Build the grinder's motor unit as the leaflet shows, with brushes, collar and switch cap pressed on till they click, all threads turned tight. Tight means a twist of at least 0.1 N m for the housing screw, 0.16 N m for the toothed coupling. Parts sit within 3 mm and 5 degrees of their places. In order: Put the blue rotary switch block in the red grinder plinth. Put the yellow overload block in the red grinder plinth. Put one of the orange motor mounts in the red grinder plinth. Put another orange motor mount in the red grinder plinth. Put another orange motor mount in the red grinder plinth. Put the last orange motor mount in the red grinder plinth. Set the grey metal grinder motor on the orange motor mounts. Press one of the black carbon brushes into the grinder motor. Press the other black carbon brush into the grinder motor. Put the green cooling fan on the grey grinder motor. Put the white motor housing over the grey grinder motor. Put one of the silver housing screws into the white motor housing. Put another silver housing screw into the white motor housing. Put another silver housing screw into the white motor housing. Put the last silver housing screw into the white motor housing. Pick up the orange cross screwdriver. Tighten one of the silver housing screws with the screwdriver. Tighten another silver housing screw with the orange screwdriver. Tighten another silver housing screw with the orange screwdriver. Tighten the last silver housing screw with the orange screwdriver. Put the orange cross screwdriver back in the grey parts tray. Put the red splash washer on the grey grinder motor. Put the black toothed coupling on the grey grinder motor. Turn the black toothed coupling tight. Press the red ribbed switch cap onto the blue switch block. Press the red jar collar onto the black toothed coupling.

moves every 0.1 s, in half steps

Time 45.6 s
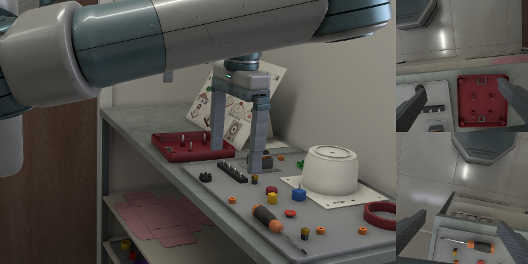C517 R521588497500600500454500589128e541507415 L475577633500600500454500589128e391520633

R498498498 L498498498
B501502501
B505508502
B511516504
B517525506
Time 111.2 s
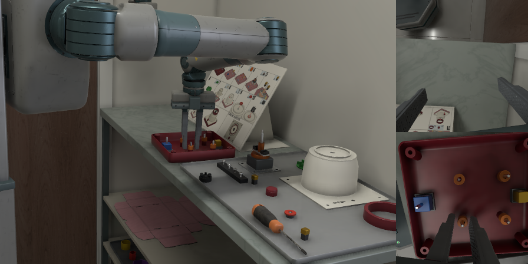C517 R501635653500600500599500514026e542541583 L453577748500600500441500581128e369520735

hold
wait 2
R501480496
R503462496
R516438491500498500500
R532424481500494500500
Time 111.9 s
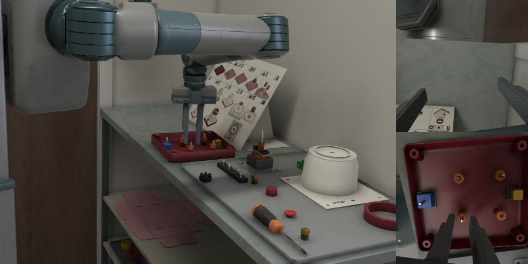C517 R502629653500600500599500514026e543539582 L453577748500600500441500581128e369520735

R558416472500490500500
R578416461500486500500
R596422453500482500500e530448424
R605432448500480500540
R611440447500480500540
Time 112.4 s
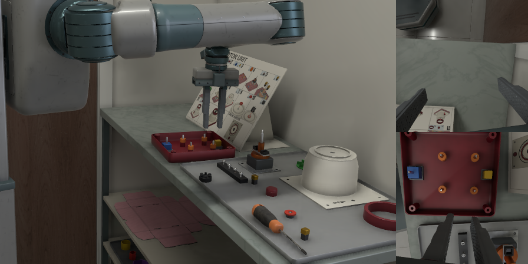C517 R519614645500600500597500525047e548528569 L453577748500600500441500581128e369520735

R616448446500482500540
R618456444500482500512
R620466443500482500500
R616482444500482500500
R607498446500482498500
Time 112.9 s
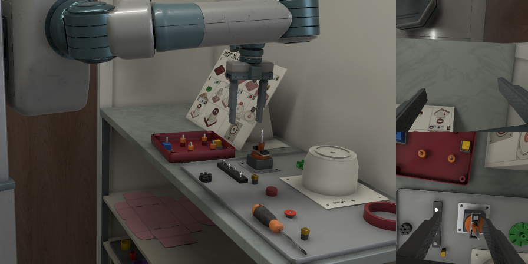C517 R542607635500600500593500537074e553525552 L453577748500600500441500581128e369520735

R585520459500486498500
R560538470500490498500e506524477
R534556482e503528492
R516562491
R505550495
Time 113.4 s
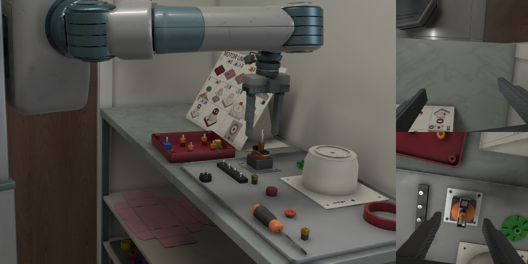C517 R552616630500600500591500542074e554529546 L453577748500600500441500581128e369520735

hold
hold
hold
hold
hold
R498518498
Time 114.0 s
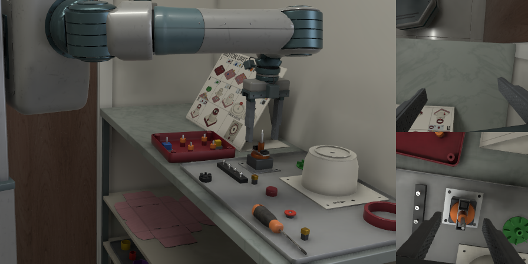C517 R552618630500600500591499542074e554531547 L453577748500600500441500581128e369520735

R498536498500500502500
R498554498
R500558498
R500560498
R498560498
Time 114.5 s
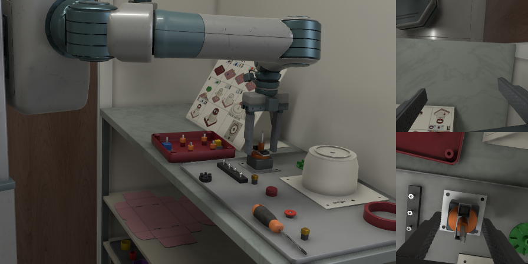C517 R552629631499600500591501542074e554537548 L453577748500600500441500581128e369520735

R498558498
R499552496
R500536498
hold
R500506498
